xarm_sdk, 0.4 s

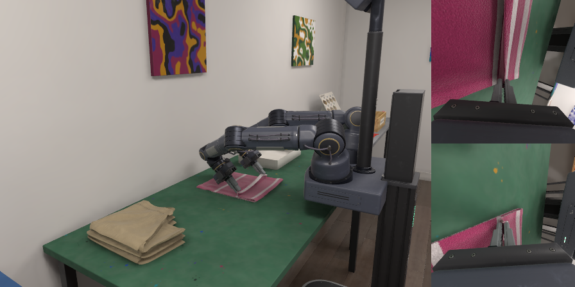R 478 -112 836, -71 1 -70, -70 1 71, 4. L 472 154 837, -71 0 -70, -70 0 71, 4. Base. Camera -261 1393 1416, 55 -80 -24, -83 -56 -2
right.set_servo_cartesian([478.1, -112.2, 836.5, 134.6, 0.0, -90.5])
right.set_gripper_position(31)
left.set_servo_cartesian([471.6, 154.3, 837.1, 134.7, -0.1, -90.1])
left.set_gripper_position(32)
base.move(0.0, 0.0, 0.0)

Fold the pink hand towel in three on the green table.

right.set_servo_cartesian([482.4, -112.3, 829.2, 132.0, -0.1, -90.5])
right.set_gripper_position(30)
left.set_servo_cartesian([474.6, 153.8, 829.6, 132.2, 0.3, -90.6])
left.set_gripper_position(31)
